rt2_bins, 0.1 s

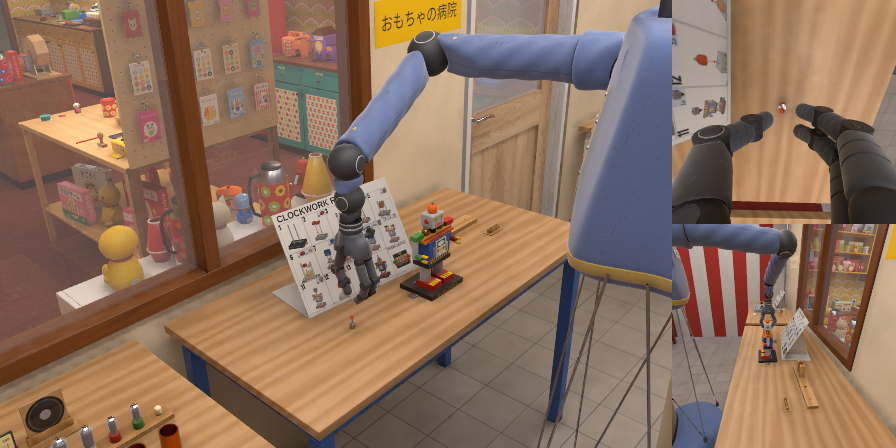R 693 47 110, -1 0 -100, -95 31 1, 27, tips 0 -26 177, 15 24 178, -15 24 178. Base. Camera 20 1373 1000, 43 -80 -42, -89 -46 -5

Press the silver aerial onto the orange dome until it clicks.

0 129 130 120 128 128 128 209 128 128 128 128 128 128 128 128 128 128 128 128
